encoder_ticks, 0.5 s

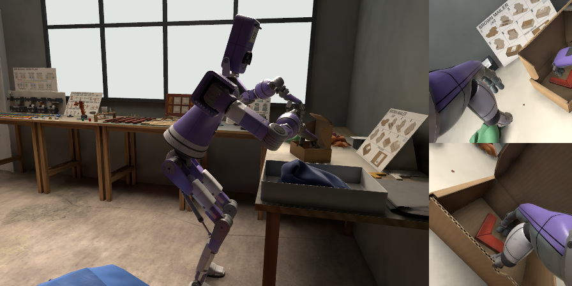R joints 87 11 -70 99 25 -85 44, 524 86 820, 7 -12 -99, 88 48 0, 49, tips 15 15 125, 23 79 126, 6 79 126, -10 40 66. L joints 74 81 -24 135 67 -80 49, 453 290 1001, 9 0 -100, -100 0 -9, 52, tips 15 -13 124, 23 -80 126, 6 -80 125, -10 -41 66. Torso joints 359. Base. Camera 353 -1458 1165, -21 96 -20, 97 22 2
3039,2170,1249,3173,2336,1084,2543,49,15,15,125,23,79,126,6,79,126,-10,40,66,2886,2971,1774,3582,2806,1139,2602,52,15,-13,124,23,-80,126,6,-80,125,-10,-41,66,359,0,0,2048

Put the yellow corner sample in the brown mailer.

3105,2172,1313,3258,2411,962,2541,48,15,15,125,23,79,126,6,79,126,-10,40,66,2887,2970,1774,3583,2806,1137,2603,52,15,-13,124,23,-80,126,6,-80,125,-10,-41,66,359,0,0,2048
